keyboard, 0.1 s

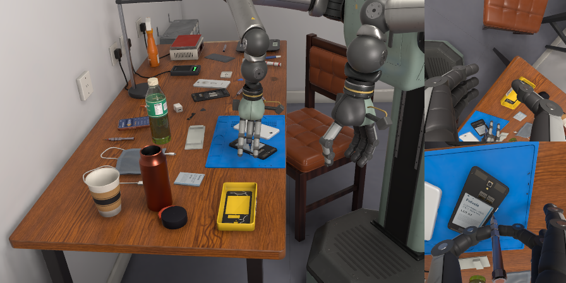R 60 710 1243, -9 100 1, -14 0 -99, 5, tips 0 -13 129, 23 81 144, 0 10 131, -23 81 144. L 245 553 862, -16 98 -8, -90 -18 -40, 52, tips 0 36 145, 23 -34 146, 0 -34 146, -23 -34 146. Base. Camera 770, -4 49 87, 100 8 0

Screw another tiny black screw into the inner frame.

R> a1 w1 e13 x5 L> x1
